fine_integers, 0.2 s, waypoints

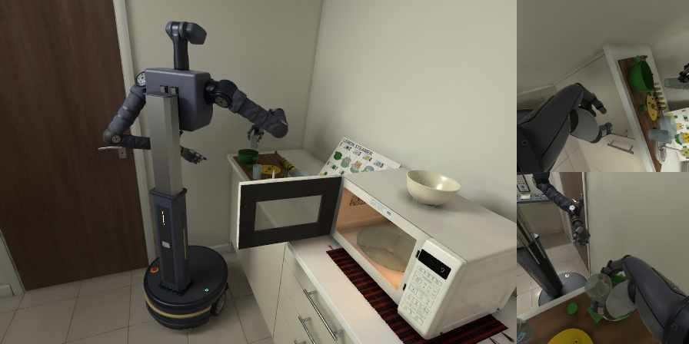R 415 -253 182, -52 5 -85, 8 100 1, 42, tips 15 18 124, 24 75 125, 6 75 125, -10 43 56, -22 42 50. L 240 8 61, -1 -98 -18, -84 -9 53, 10, tips 15 -30 124, 15 -64 125, 6 -44 74, -10 -40 66, -22 -39 59. Base. Camera -1109 -837 701, 86 30 -41, 36 -93 6
41493,-25305,18197,-1019,-25868,-395,4236,1492,1784,12418,2370,7506,12548,592,7534,12496,-1034,4311,5555,-2206,4183,5045,24024,844,6129,15835,-8786,7105,957,1498,-2951,12426,1531,-6425,12543,582,-4392,7400,-988,-3997,6599,-2169,-3920,5932,0,0,0

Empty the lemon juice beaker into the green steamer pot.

37239,-26908,16374,-1001,-24904,-381,2735,1800,5250,11315,2179,5630,12133,549,5661,11895,-1056,4339,5545,-2136,4098,5091,24001,829,6142,15839,-8785,7111,959,1481,-2880,12503,1506,-6421,12462,568,-4382,7398,-997,-3998,6526,-2130,-3845,5933,4,-4,2
